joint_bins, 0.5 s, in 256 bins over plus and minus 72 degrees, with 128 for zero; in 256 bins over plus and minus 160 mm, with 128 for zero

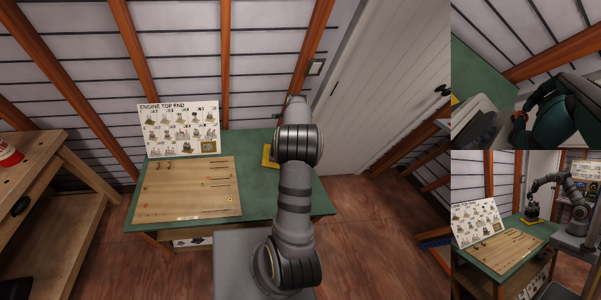R joints -1 36 -26 80 11 30 -9, 605 -188 223, -5 -18 -98, 96 -30 0, 6, tips 15 25 91, 15 50 92, 5 38 54. Torso joints 577. Base. Camera 17 154 745, 65 -4 -76, -6 -100 0

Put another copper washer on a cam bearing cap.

149 127 147 127 149 131 112 0 128 128 128 128 128 128 128 128 128 128 128 128 128
